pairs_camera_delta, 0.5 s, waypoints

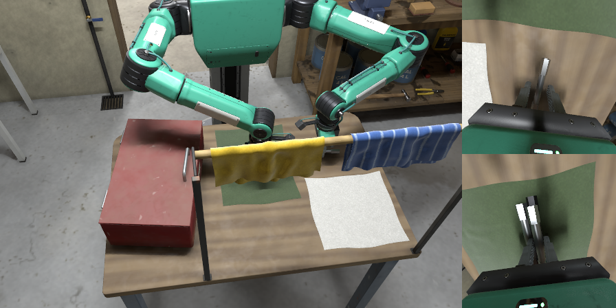R 89 40 1336, 0 62 79, 14 78 -61, 20. L 310 -16 1407, 1 64 77, -2 -76 64, 35. Base. Camera 1091, 0 -64 -77

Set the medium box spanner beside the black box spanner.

R: position x=+0 y=+3 z=+3 rotation rx=-0.1 ry=+0.0 rz=+0.0 grip=-6 | L: position x=+0 y=+2 z=+3 | base forward=+0 left=+0 turn_left=+0.0
